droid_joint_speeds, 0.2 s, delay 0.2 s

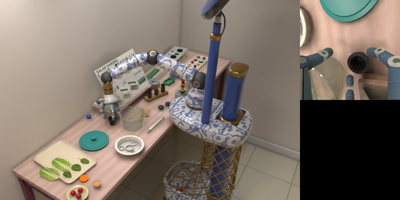R joints 0 72 65 71 140 -70 -84, 486 358 931, -29 25 -93, 70 -60 -38, 77, tips 0 -47 147, 41 23 147, -40 23 147. Torso joints 590. Base. Camera -552 1539 2074, 45 -71 -55, -84 -54 0

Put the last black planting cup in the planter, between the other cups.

[0.00, 0.00, 0.00, 0.00, 0.00, 0.00, 0.00, 0.48, 0.000, 0.016, 0.000, -0.016, -0.005, 0.000, 0.016, -0.005, 0.000, 0.000, 0.000, 0.000, 0.00]
